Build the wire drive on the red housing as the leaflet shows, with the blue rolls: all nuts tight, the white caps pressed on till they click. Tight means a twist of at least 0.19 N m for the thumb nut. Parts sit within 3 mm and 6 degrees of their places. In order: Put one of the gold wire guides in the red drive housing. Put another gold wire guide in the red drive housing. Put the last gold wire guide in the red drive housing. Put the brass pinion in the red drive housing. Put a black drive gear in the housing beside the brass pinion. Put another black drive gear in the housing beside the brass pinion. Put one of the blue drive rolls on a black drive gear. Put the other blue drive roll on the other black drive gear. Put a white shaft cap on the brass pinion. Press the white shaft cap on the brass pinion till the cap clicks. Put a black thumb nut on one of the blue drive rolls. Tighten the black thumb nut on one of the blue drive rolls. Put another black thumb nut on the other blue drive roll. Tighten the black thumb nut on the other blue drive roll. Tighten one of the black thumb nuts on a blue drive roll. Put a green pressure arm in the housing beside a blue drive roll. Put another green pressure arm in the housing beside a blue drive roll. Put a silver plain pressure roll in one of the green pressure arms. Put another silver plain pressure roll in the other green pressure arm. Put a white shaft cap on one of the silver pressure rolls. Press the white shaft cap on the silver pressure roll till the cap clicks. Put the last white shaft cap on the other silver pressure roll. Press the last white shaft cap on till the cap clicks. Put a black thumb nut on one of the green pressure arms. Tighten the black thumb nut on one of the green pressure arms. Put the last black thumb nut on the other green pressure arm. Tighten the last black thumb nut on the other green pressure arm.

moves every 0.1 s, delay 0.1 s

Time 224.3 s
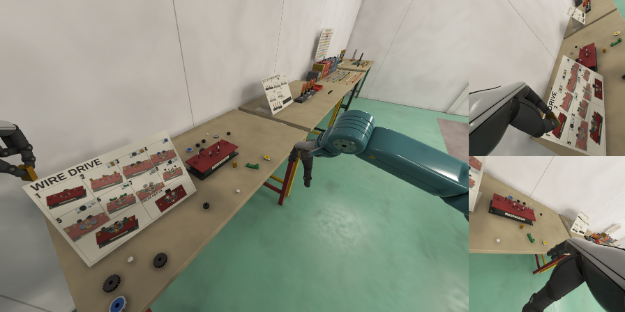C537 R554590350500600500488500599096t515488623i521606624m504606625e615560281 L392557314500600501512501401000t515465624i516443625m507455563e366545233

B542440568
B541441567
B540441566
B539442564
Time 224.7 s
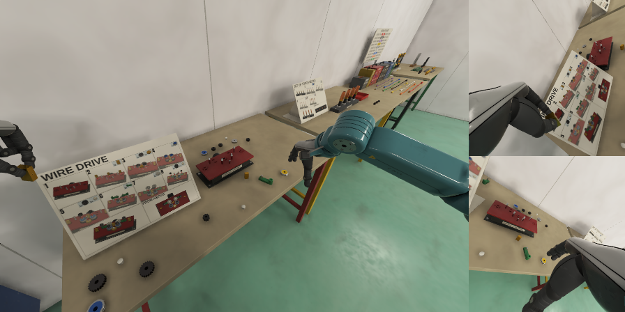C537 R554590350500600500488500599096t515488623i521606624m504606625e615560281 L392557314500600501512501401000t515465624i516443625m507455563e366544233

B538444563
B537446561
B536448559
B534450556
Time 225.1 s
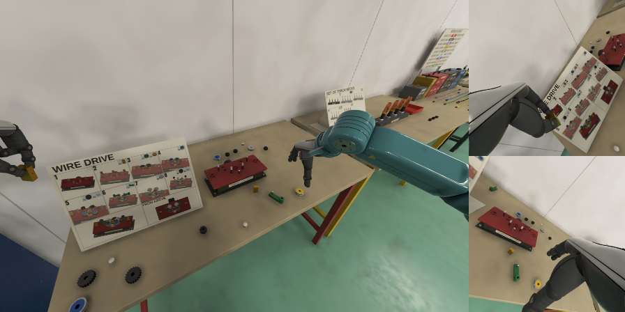C537 R554590350500600500488500599096t515488623i521606624m504606625e615560282 L392557314500600501512501401000t515465624i516443625m507455563e366544233

B532452553
B530455550
B528458547
B526461544
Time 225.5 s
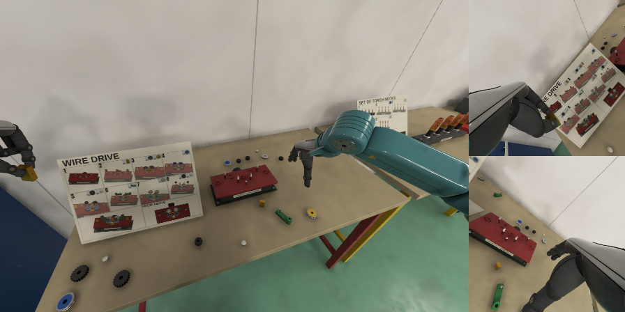C537 R554590350500600500488500599096t515488623i521606624m504606625e615560283 L392557314500600500512501401000t515465624i516443625m507455563e366544233

B523464540
B521467536
B519471532
Lt503488496 B516475528
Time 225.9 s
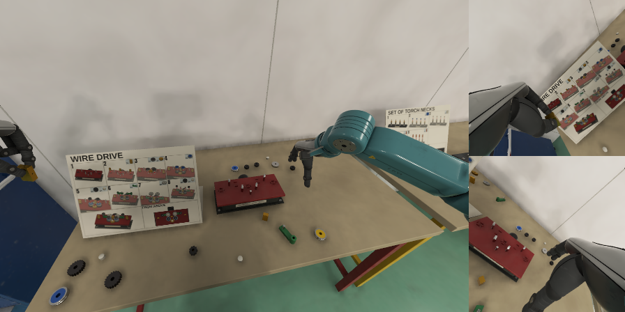C537 R554590350500600500488500599096t515488623i521606624m504606625e616560284 L392557314500600500512500401000t515465624i516443625m507455563e367544232

B513478524
B511482520
B509486515
B506490510
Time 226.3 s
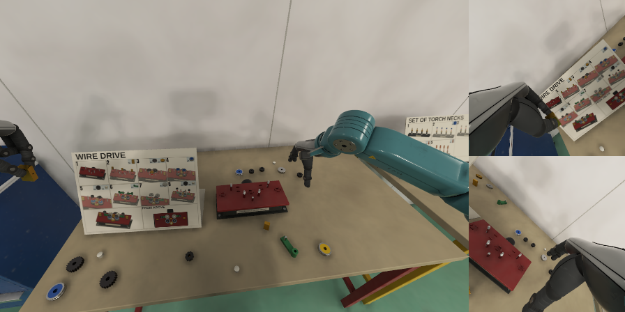C537 R554590350500600500488500599096t515488623i521606624m504606625e616560285 L392557314500600500512500401001t516465624i516443625m507455563e368545232

B503495506
hold
hold
hold
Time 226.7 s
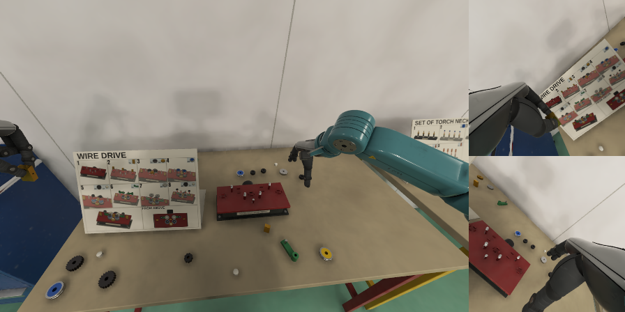C537 R554590350500600500488500599096t515488623i521606624m504606625e617560287 L392557314500600500512500401001t516465624i516443625m507455563e369545232

hold
L509502504
L519504508500500499500
L531508514
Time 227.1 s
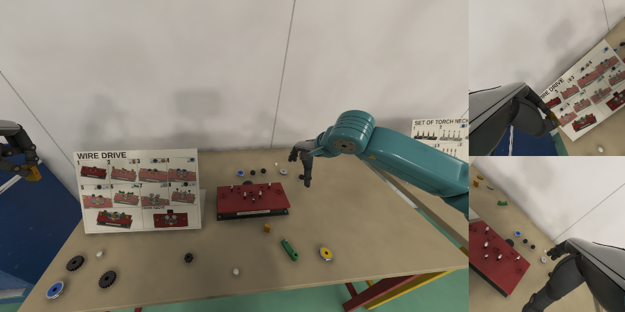C537 R554590350500600500488500599096t515488623i521606624m504606625e617560287 L394558315500600500512500401001t516465624i516443625m507455563e369545233

L541511518500500498500t500488496
L547513520500500498500
L549513521501500497500
L549514521501501497500
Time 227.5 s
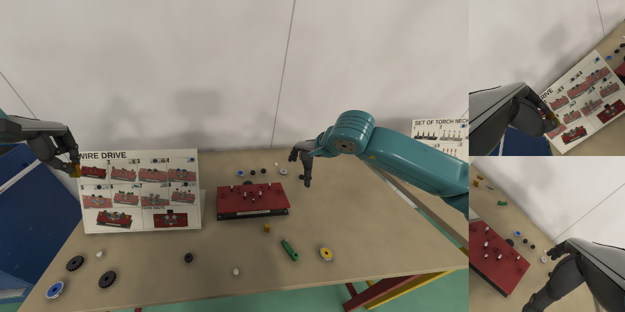C537 R554590350500600500488500599096t515488623i521606624m504606625e617560286 L412562323503600500512500401001t516465624i516443625m507455563e372550247

L549515521501501497500
L549515521501500496500
L549516521501500496500
L548517521500500496500e527510531
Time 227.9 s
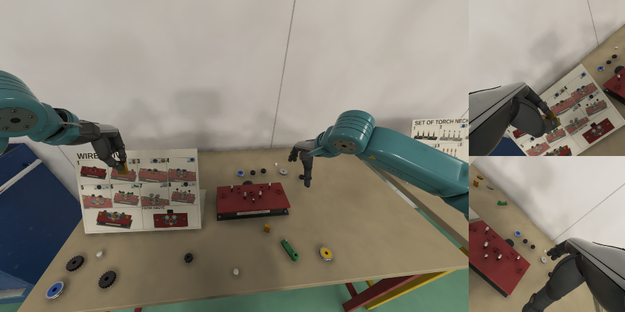C537 R554590350500600500488500599096t515488623i521606624m504606625e617560286 L432569332508600501512501401001t516465624i516443625m507455563e381556263

L548518520500501496500e527509528
L547519520501500496500
L547521520501500496500
L546523520501500496500
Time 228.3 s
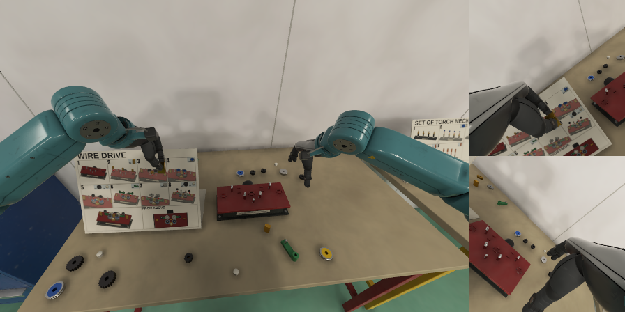C537 R554590350500600500488500599096t515488623i521606624m504606625e617560286 L452576341513599502511500401001t516465624i516443625m507455563e393560275

L545525520501501496500
L544528519501501496500
L543531518501500496500
L540534517501500496500
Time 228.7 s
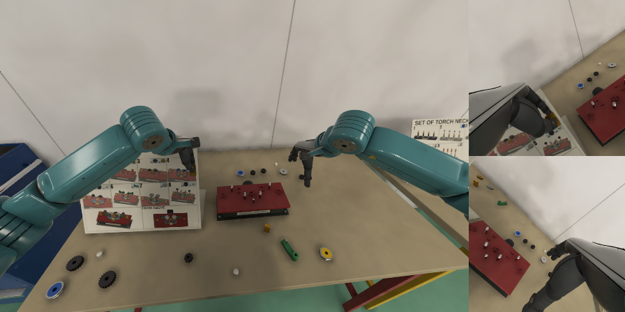C537 R554590350500600500488500599096t515488623i521606624m504606625e617560286 L471587349519598502510500401001t516465624i516443625m507455563e407566283

L536538516501500496500
L531543514502500497500e523518501
L526547511501500497500e520518498
L518548507501500497500
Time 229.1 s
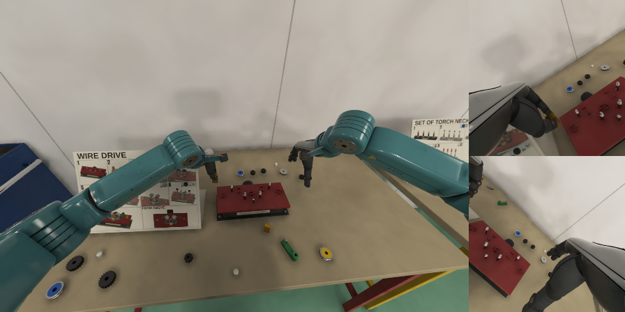C537 R554590350500600500488500599096t515488623i521606624m504606625e617560286 L486604356523597503510500401001t515465624i516443625m507455563e419573286

L510546505
L504537502501500499500
L501525501
L499513500
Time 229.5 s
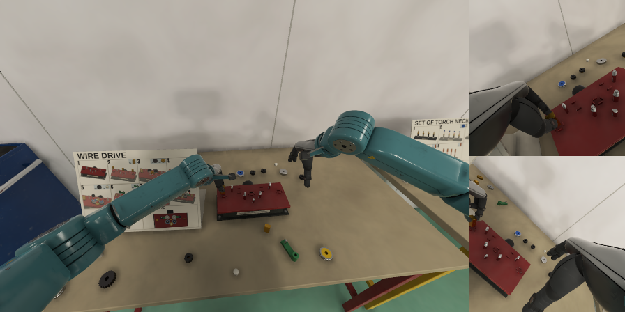C537 R554590350500600500488500599096t515488623i521606624m504606625e617560286 L490621357525597503510501401001t515465624i516443625m507455563e425581284

L499505500
hold
hold
hold
hold
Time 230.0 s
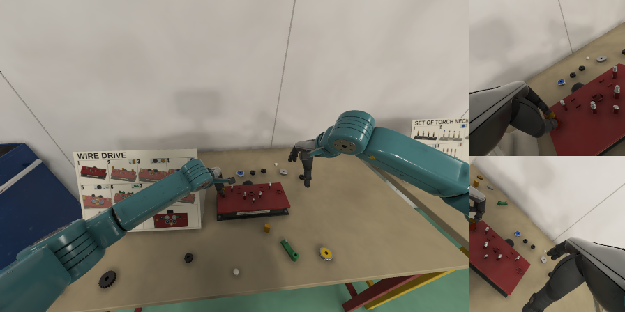C537 R554590350500600500488500599096t515488623i521606624m504606625e617560286 L490623358525597504510501401001t515465624i516443625m507455563e425583283

hold
L500500501
L500501502500500499500
L500501501505500497500
L499501498510500495500
L499501496513500495500
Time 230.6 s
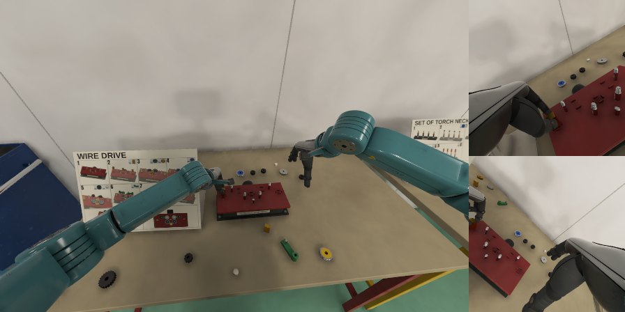C537 R554590350500600500488500599096t515488623i521606624m504606625e617560286 L490624358528596508511505401001t515465624i516443625m507455563e424583282

L499501496513500495500
L500503497509500497500
L500504498
L499503498
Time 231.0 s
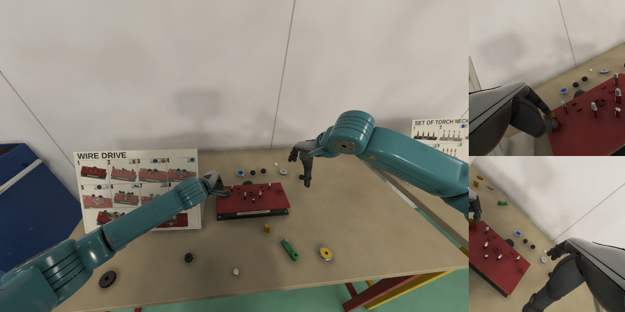C537 R554590350500600500488500599096t515488623i521606624m504606625e617560286 L490624357533592522511519403001t515465624i516443625m507455563e420589276

L498501497
L497500497e495498500
L498500497499500500500
L499501501494500502500
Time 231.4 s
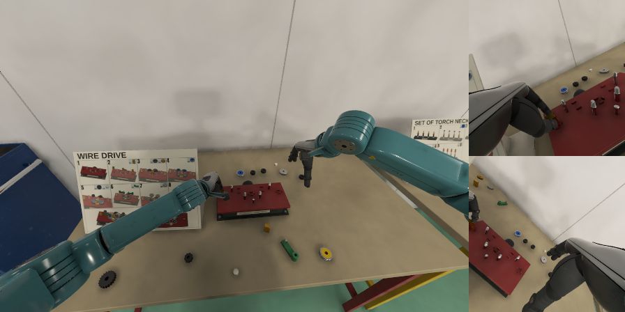C537 R554590350500600500488500599096t515488623i521606624m504606625e617560286 L489624356533592522511520403001t515465624i516443625m507455563e419589276

L501502504489500504500
L502503506486500505500
L503504506486500505500
L503503505491500503500
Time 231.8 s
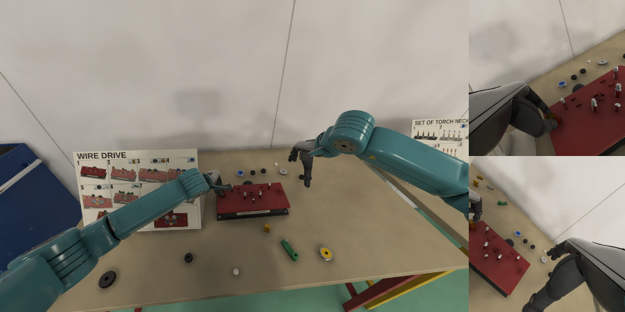C537 R554590350500600500488500599096t515488623i521606624m504606625e617560286 L489626357528596508511505401001t515465624i516443625m507455563e422585280

L502502502
hold
L500501500
hold
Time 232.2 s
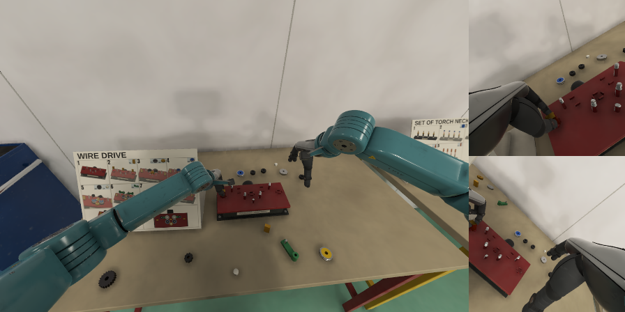C537 R554590350500600500488500599096t515488623i521606624m504606625e617560287 L490626358526596503511500401001t515465624i516443625m507455563e425583283

hold
hold
R499500500
R497501500500499501500
R495501500500498503500
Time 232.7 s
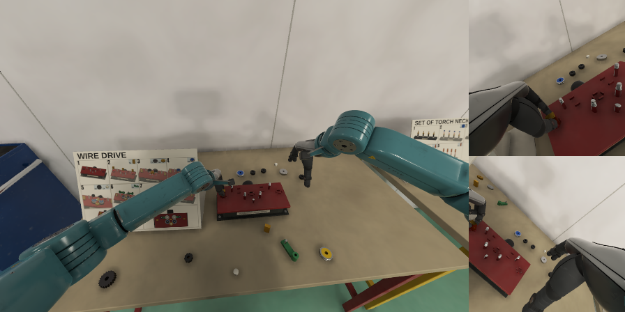C537 R554590350500600500488500599096t515488623i521606624m504606625e617560286 L490626358526596503511500401001t515465624i516443625m507455563e425583283

R492501499500497504500e503498498
R490502498500496506500e503497498
R487502498501495507500e503499497
R484502497500494509500e504498496
